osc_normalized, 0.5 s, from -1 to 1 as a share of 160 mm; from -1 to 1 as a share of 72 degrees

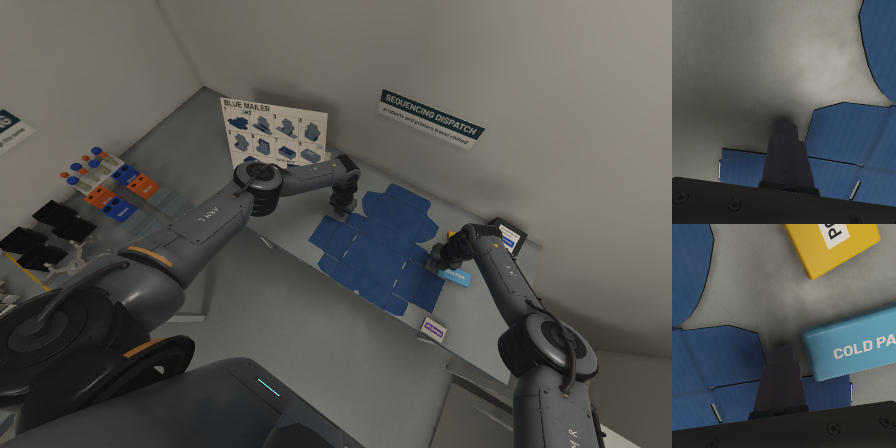R 570 -189 823, 0 -1 -100, 1 -100 1, 0. L 566 220 822, 0 1 -100, 1 -100 -1, 0. Base. Camera 209 30 1667, 33 20 -92, 53 -85 0

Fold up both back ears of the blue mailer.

[0.001, 0.003, -0.068, 0.000, 0.000, 0.000, 1.00, -0.002, -0.007, -0.065, 0.000, 0.000, 0.000, 1.00, 0.000, 0.000, 0.000]
